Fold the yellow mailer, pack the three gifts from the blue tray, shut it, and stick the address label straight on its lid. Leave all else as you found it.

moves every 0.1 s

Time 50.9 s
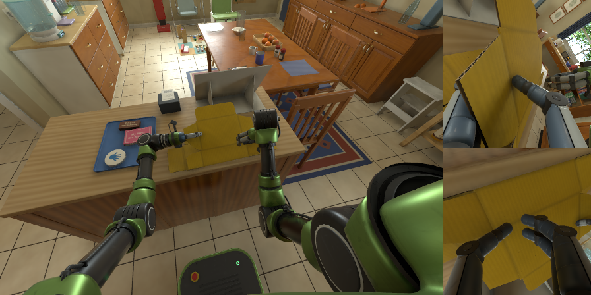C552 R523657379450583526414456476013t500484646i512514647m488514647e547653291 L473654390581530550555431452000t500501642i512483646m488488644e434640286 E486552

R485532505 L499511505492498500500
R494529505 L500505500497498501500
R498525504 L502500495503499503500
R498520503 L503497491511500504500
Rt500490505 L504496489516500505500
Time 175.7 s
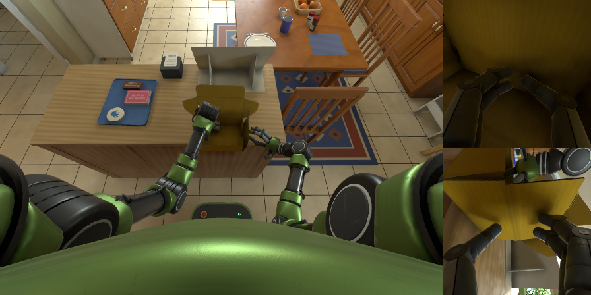C566 R535684352415500552500400500048t500468646i512537647m488531647e553655243 L491699366537590522407538503011t500514645i512486647m488486646e455652273 E500566

R478497507499500492500i500495501
R484498503499500484500i500495500
R488497500499500478500
R489497499499499476500i500496500
R489498500499499476500i500495500
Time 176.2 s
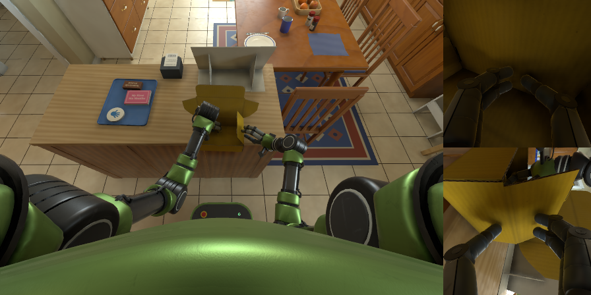C566 R530683352417522551475403501046t500468646i512533647m488531647e553655240 L491699366537590522407538503012t500515645i512486647m488486646e455652273 E500566

R489499500499499476500
R490501501499500476500
R491502501498500476500i500496500
R491504501498500475500i500495499 Lt500530504
R491506501499500475500
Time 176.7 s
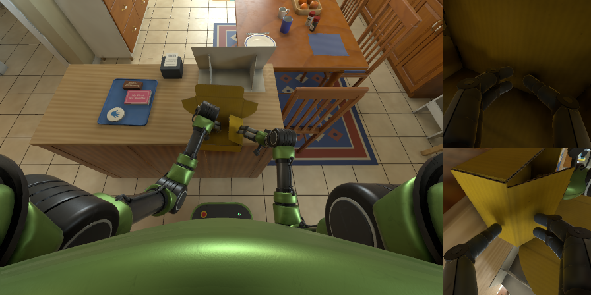C566 R526684352430550551442418502046t500468646i512532647m488531647e556655239 L491699366537590523407537503014t500517645i512486647m488486646e455652274 E500566

R492509501499500475500 Lt500529504
R492512501499500476500 Lt500528504
R493518501499500477500 Lt500527505
R494523501499500480500
R496519501499500487500 Lt500526505
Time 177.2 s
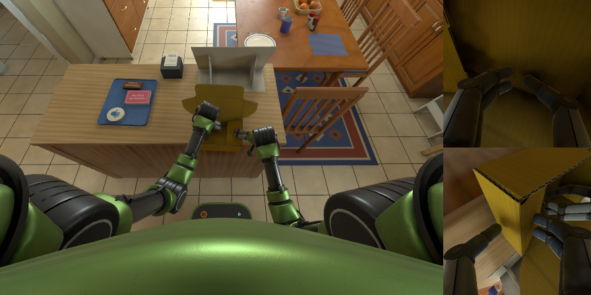C566 R524690352450570551419441502045t500468646i512530646m488531647e558655242 L491699366537590523407537503014t500517645i512486647m488486646e455652274 E500566

hold
R499506500499500497500 Lt500525505
hold
Lt500525505
R499504500499500498500t500505500i500499501m500496500 Lt500524505
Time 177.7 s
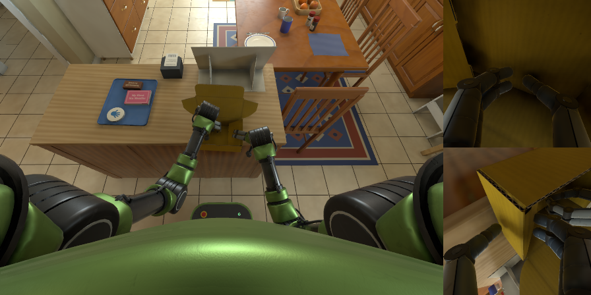C566 R524691352453572551417444502045t500469646i512531646m488531647e558655243 L491699366537590523407537503013t500516645i512486647m488486646e455652274 E500566

R497505500499500491500t500506500i500500501m500495500
R494506500498501484500t500506500m500495500
R492507500498502478500t500506500i500499500m500499500 Lt500524505
R491508500498502477500t500502500m500499500 Lt500523505
R493513500499500482500t500511496i500490498m500492498
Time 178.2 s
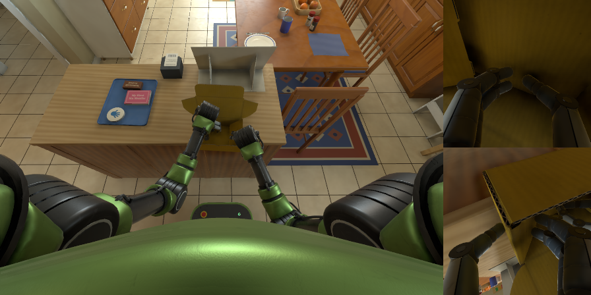C566 R522693352473582551406466505039t500474646i512533647m488527647e557656248 L491699366537590523407537503013t500516645i512486647m488486646e455652274 E500566

R496517500499499490500t500520492i500482496m500484496
R498519500499496495500t500527488i500478494m500480494 Lt500522505
R498519499498495498500i500484495
R497516499498494497500t500519493i500491497 Lt500521505
R498515499498495497500t500517494m500489496 Lt500520505
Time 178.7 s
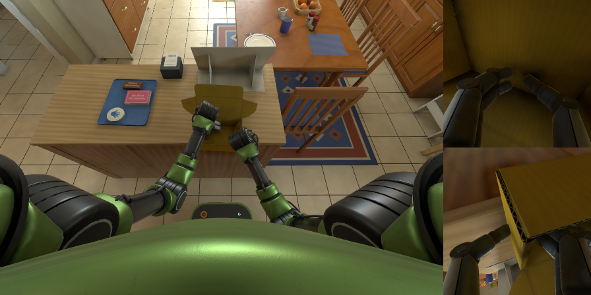C565 R523696353478583550403474499018t500484641i512520644m488518644e557656249 L490699366536590523407536503014t500517646i512486647m488486646e455652274 E500566

R499515499497495498500 Lt500519505
R500514499497494501500
R501513499497493503500 Lt500519505
R503512499498493503500
R503511499 Lt500519505
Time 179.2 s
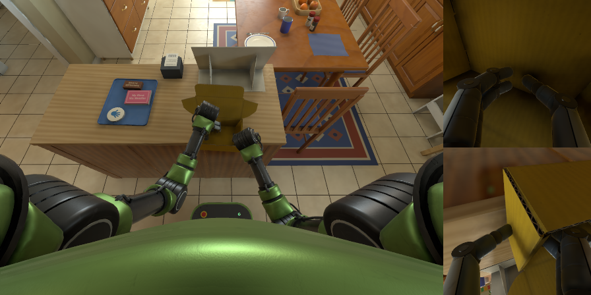C565 R525696353472583548404472492018t500487640i512523645m488520644e558656247 L490699366536590523407537503012t500516646i512486647m488486646e455652274 E500566

R504510499
R503509498
R502507498
R502506498498499499500
R502505498
hold
R501505498
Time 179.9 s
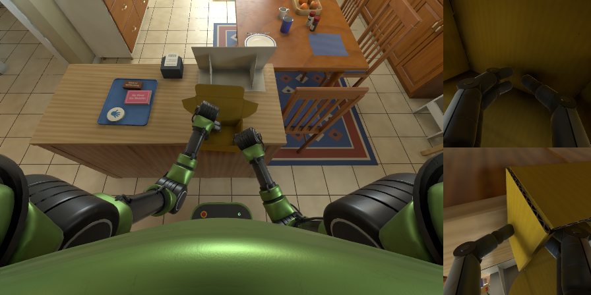C566 R525696352471583547404472491018t500488640i512525645m488521645e558656246 L491699366536590522407537503011t500515646i512486647m488486646e456652273 E500566

Lt500521505
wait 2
R502503498
R502502498
hold
Rt500515494i500482495m500482495
hold
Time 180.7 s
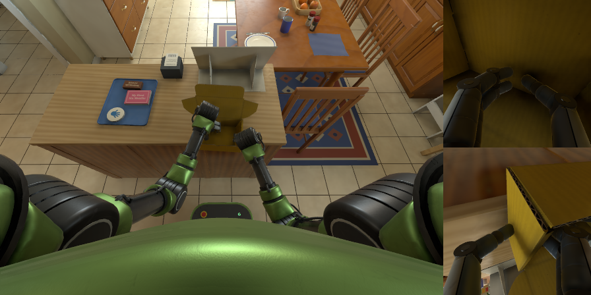C566 R525696352471583547404472491017t500488641i512524645m488520645e558655246 L490699366536590522407537503012t500515646i512486647m488486646e456652273 E500566

hold
Lt500522505
hold
Rt500516492
R501503499
R501502499
R501500499
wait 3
R501499499 Lt500522504
R501498499
hold
Lt500522505
hold
hold
R502501499t500509496i500492497m500491497
R502504499499500501500t500501500i500500501m500499500
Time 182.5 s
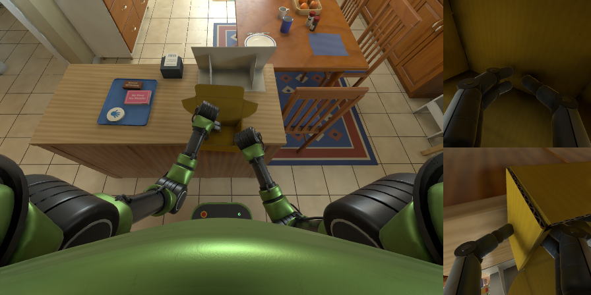C566 R525695352471584547404472491017t500488641i512524646m488520646e558656246 L491699366536590522407537503012t500515645i512486647m488486646e456652273 E500566

R501505499499501507500t500499500i500501500m500501500
R500506499498502514500t500497500i500502500m500502500
R499507500498503520500t500496500i500503499m500503499 Lt500522506
R499506500498504522500t500490502i500506500m500506500
R498505500499505522500t500486503i500506500m500506500
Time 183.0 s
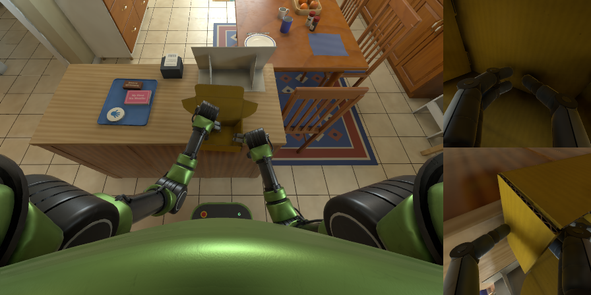C566 R525697352454576547413450495032t500479643i512530646m488528646e558655243 L490699366536590523407537503012t500516646i512486647m488486646e455652273 E500566

R498505501499505520500t500485503i500505500m500504500
R496506501499505509500t500493502i500504500m500502500 Lt500521505
R495507501499506497500i500501500
R493508500499505487500i500499500
R494508500499503483500t500497501i500498500m500498500
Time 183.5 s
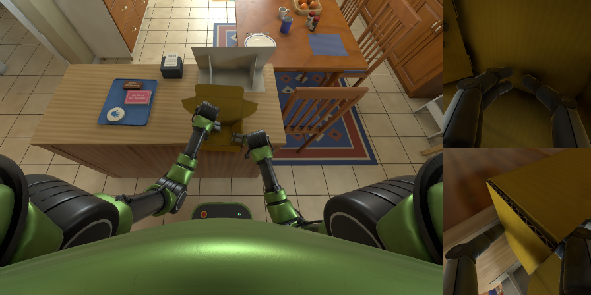C566 R523698352456574550415448502042t500473644i512534646m488532646e558655243 L490699366536590523407537503013t500516646i512486647m488486646e455652274 E500566

R495508500499501487500t500498501i500499500m500500501
R497507500499500493500t500501500i500497500m500497500
R498506500t500504499i500495499m500495499
Rt500504499i500494499
Rt500502500i500497499m500497499 Lt500520505
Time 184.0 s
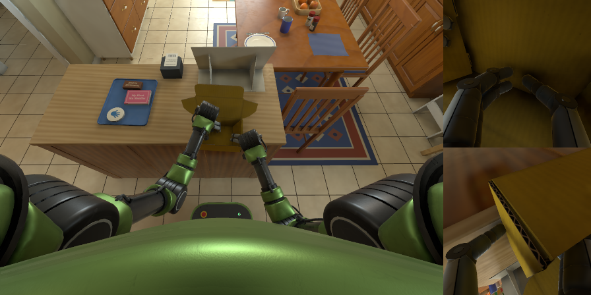C566 R523699352463578551410456503036t500476643i512530646m488529646e558655245 L490699366536590523407536503013t500516646i512486647m488486646e455652273 E500566

Rt500500501i500500501m500499500
Rt500499501i500502500m500501500
R498504500499498498500t500506499i500496499m500496499
R499505500499496495500t500515495i500487497m500488497
R500505500499495493500t500522491i500482495m500482495
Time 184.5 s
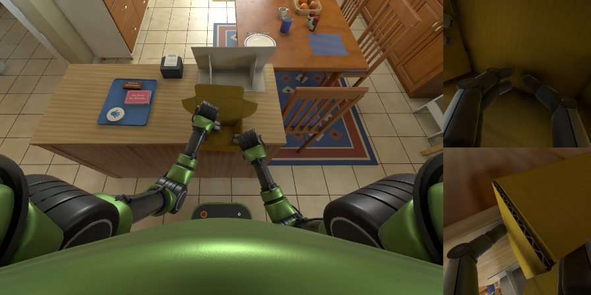C566 R523700352465580549409459501027t500479642i512524645m488523645e558655245 L490699366536590523407536503012t500516646i512486647m488486646e455652273 E500566

R500504500499494493500t500520492i500486496m500486496
R499502500500494494500t500521492i500488497m500487497
R500502500500494495500
R501501500500495496500i500487497m500487497 Lt500520505
R502501500500495496500t500520492i500485496m500486496
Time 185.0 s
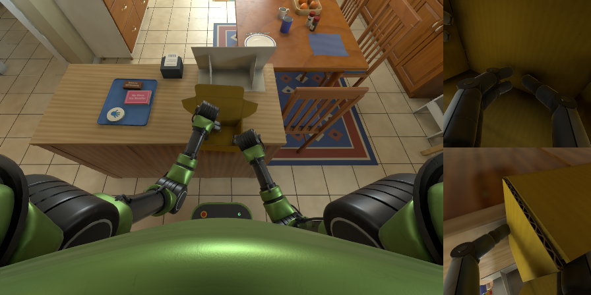C566 R524700352467582547406466494022t500483642i512523645m488521645e558655246 L490699366536590522407537503012t500515646i512486647m488486646e455652273 E500566

R503499500500496496500m500485496
R503498499500497494500
R503497499500498494500i500482494
R504497499
R504496499
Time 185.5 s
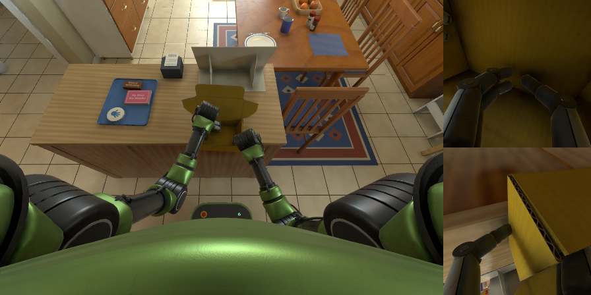C566 R525699352470584546405471491021t500485642i512525646m488522646e558655246 L491699366537590522407537503011t500514646i512486647m488486646e456652273 E500566

R503495499
R503495499t500516493i500480493m500484494
Rt500517493i500479493m500482494 Lt500521504
Rt500517493
Rt500517493
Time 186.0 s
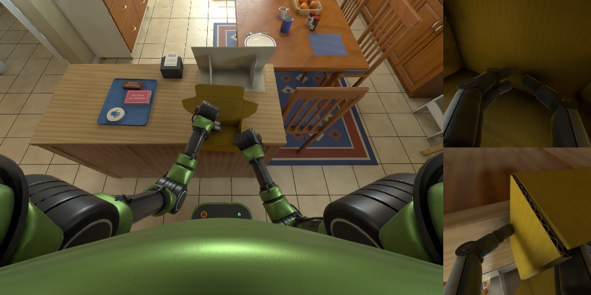C566 R525699351471584546404472491011t500489642i512517645m488516645e558655245 L490699365536590522407537503012t500515645i512486647m488486646e456652273 E500566

Rt500518492i500484494m500485495 Lt500521505
Rt500518491 Lt500521505
Rt500519491i500487495m500487495
R500497500t500514494i500491497m500491497 L501506497t500504503i500505500m500505500
R500499500t500510497i500495499m500495499 L501489497t500499501
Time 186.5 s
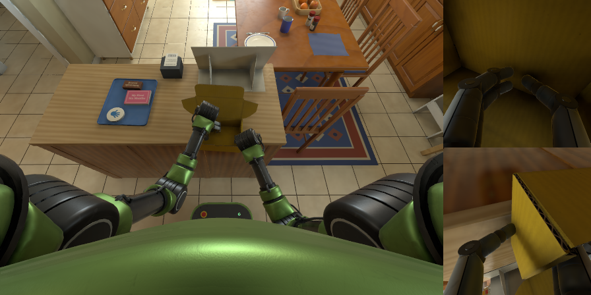C566 R526699351471584546404472491005t500491642i512513644m488513644e558655245 L490699365536591522407537503010t500515645i512488647m488488647e455652273 E500566

R500501500t500507498i500497499m500497499 L507474496499500496500t500497501i500505500m500505500
Rt500504499i500499500m500498500 L522463494498502489500t500494500i500505500m500505500
R500501498t500500501i500501501m500499500 L536461492496503483500t500494500i500505500m500505500
Rt500499501i500501501m500499500 L545465493495504479500t500494500i500505500m500504500
Rt500501500i500499500 L549470495495504477500t500497499i500502499m500501499
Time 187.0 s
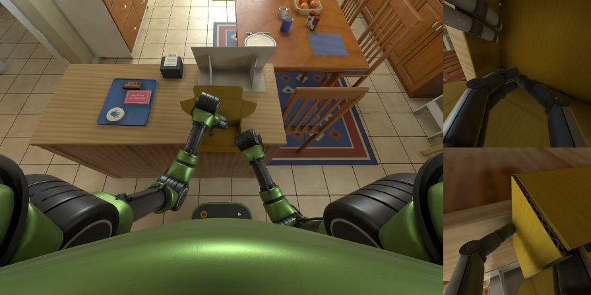C566 R526699351471584546404472491008t500490644i512515646m488515646e558655245 L503685363554582516416554504000t500508646i512495647m488495647e457651275 E500566

Rt500501500i500499500 L552477496495504477500t500494497i500504498m500504498
Ri500500501m500499500 L554484495495504477500t500493497i500505498m500506498
Ri500499500 L556489495495505477500
Rm500498500 L550493495495504479500t500498500i500502500m500502500
Rt500502499i500498499m500497499 L532496497
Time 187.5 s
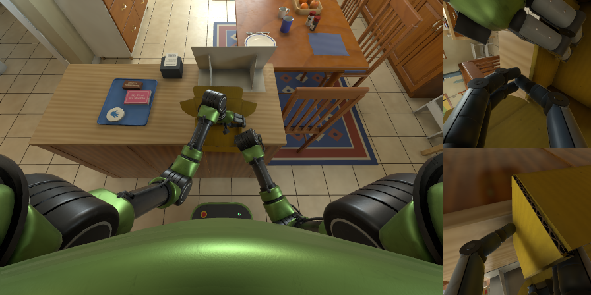C566 R526699351471584546404472491008t500490644i512515646m488515646e558655244 L527678361579561507438579503000t500506645i512496646m488497646e460649279 E500566

Rt500503499i500498499 L515498498499501493500t500498499
Ri500497499m500496499 Lt500498499
hold
Ri500498499
Rt500503499m500497499
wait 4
L498505500500498500500
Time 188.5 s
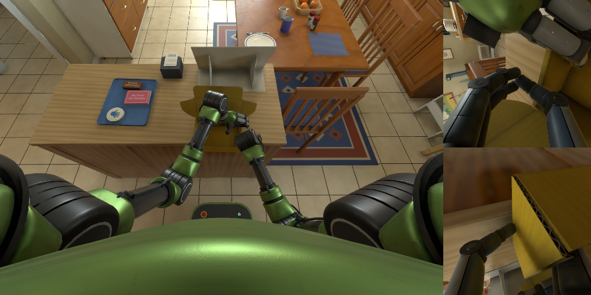C566 R526699351471584546404472491007t500491644i512514645m488514646e558655244 L529678361581559506441581503000t500506645i512496646m488496646e460649279 E500566

L496509501500497500500
L496512500
L497511500
L499511499
L500513499
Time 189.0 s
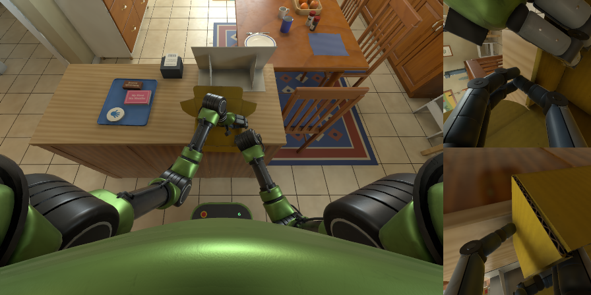C566 R526699351471584546404472491007t500491644i512514645m488514646e558655245 L528681362581558509441581502000t500502643i512495647m488495647e459649279 E500566

L500515499
Ri500498500 L500516499
L500516499
L500516499t500508504
L501517499i500504498m500505498
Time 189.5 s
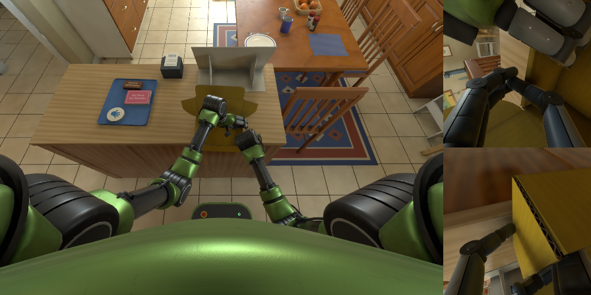C566 R526699352471584546404472491007t500490644i512514646m488514646e558655246 L528683362581559509441581502000t500494639i512493648m488493648e459650279 E500566

L501517499t500511505m500505498
Rt500504499 L501517499i500505498
Lt500512506i500506498
Lt500505503i500513495m500513495
Lt500498499i500520491m500520491
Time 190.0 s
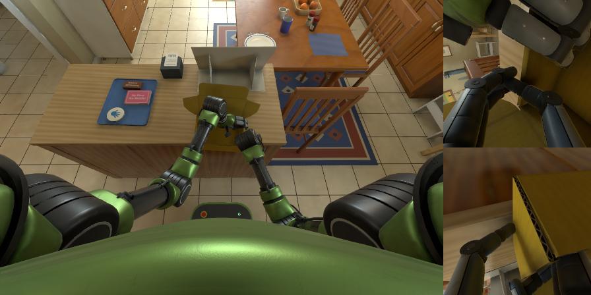C566 R526699352471584546404472491006t500490644i512514646m488514646e558655246 L528685362581559509441581502000t500490636i512492648m488492648e459650279 E500566

Lt500497497i500521489m500521489
Lt500503502i500516493m500516493
Lt500498499i500520490m500520490
Rt500506497i500497498m500497499 L500507498
Rt500514493i500491496m500491496 L500492498
Rt500522487i500484493m500484493 L498476498t500497499i500519490
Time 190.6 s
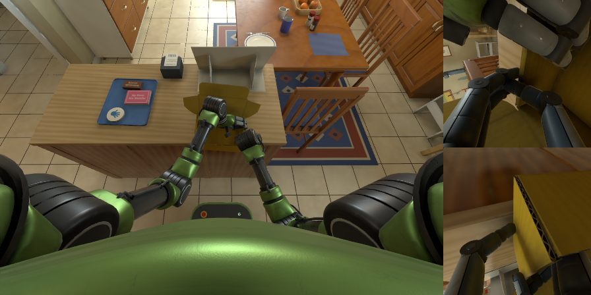C566 R526699351471584546404472491005t500491643i512514645m488513646e558655245 L528685362580559509441581502000t500489635i512498645m488497646e459650278 E500566

Rt500521488m500483493 L485469498m500519490
R497499500t500517491i500485494m500484494 L468469497t500498500i500512494m500512493
R486499505t500518491m500483493 L452479496t500500501i500510495m500511494
R473499512t500519490i500484493m500482492 L443488496t500500501i500510495m500510495
R464499518500499500500 L439493497
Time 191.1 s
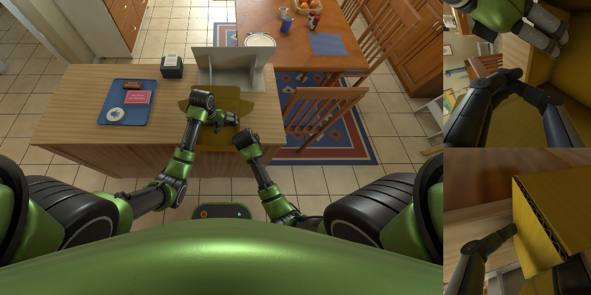C566 R522699353471584546404472490004t500493643i512513645m488514646e557656248 L514674361581559509441581502000t500491636i512499645m488499645e454651276 E500566

R461500520t500514493i500488495m500486494 L437495498
R460499520t500513494i500489496m500487495 L437495498i500510495
R460499519500499501500t500512494i500490496 L438495497t500503503i500507496m500507496
R461499519 L438495496t500507505i500503499m500503499
R461499519t500514493i500488495 L438495496t500511506i500500501m500501500
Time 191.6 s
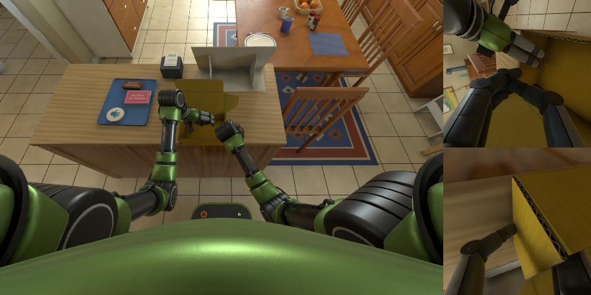C566 R505699361471584545404472489004t500492643i512513645m488514646e549654261 L486672359581558509441581502000t500492637i512499646m488499646e447652272 E500566

R461499519500499500500 L438495497501500500500t500514507i500498501m500498501
R461499520500498500500 L438495497502499500500i500498501m500498501
R461499520 L438495497504499501500
R463499518t500512494i500489496 L442495496505499501500t500512506
R475499512 L460496497i500498501m500498501
